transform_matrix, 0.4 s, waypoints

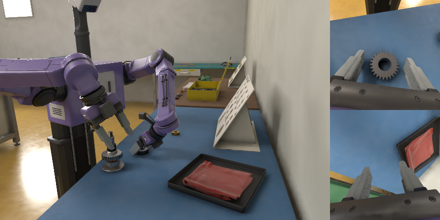R 529 -294 198, 25 33 -91, 24 89 39, 58. L 367 -9 21, -70 8 -71, 12 99 0, 82. Base. Camera 1025 -782 466, -55 79 -27, 83 56 -2
right matrix: -0.936 0.243 0.253 0.529 0.319 0.890 0.325 -0.294 -0.146 0.385 -0.911 0.198; gripper: 0.058
left matrix: -0.704 0.120 -0.700 0.367 0.086 0.993 0.084 -0.009 0.705 -0.002 -0.709 0.021; gripper: 0.082
base: 0.000 0.000 0.000

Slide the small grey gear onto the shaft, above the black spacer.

left matrix: -0.704 0.121 -0.700 0.367 0.085 0.993 0.085 -0.009 0.705 0.000 -0.709 0.021; gripper: 0.045
